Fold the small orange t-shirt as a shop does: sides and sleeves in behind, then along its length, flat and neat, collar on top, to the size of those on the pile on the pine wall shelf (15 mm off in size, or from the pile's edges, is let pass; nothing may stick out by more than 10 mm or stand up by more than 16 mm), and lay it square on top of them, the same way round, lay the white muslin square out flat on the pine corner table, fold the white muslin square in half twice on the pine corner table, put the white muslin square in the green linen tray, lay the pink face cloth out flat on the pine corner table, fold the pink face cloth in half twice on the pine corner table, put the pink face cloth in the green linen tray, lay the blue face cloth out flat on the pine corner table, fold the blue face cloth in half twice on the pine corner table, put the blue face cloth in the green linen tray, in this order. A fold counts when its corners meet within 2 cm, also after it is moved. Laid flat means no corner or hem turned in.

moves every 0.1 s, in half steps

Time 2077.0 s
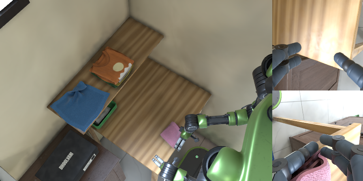C564 R543925360460572443458430442001t500493645i512511646m488511648e641850384 L513904333465576554564562454050t500534645i512467646m488467646e598841273

Rt500505500i500496500m500497499
Rt500505500i500496500
Ri500495500
R502502499i500495500
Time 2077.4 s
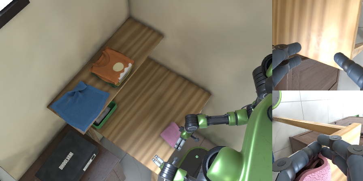C564 R543925360460572443459430442000t500498646i512507647m488511648e641850384 L513904333465576554564562454050t500534645i512467646m488467646e598841273

Ri500495500
Ri500494500
Ri500493500
Rt500505498i500496498m500494498
Rt500506497i500496497m500493497
R501498496t500497499i500504498m500500499
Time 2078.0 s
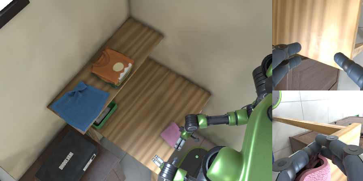C564 R543925360460572443458430442000t500497646i512505648m488511648e641850384 L513904333465576554564562454050t500534645i512467646m488467646e598841273

R499494492t500480501i500517500m500513500
R498490488t500472501i500523500m500522500
R495488485t500473500i500524500m500523500
R493486485t500482499m500514499
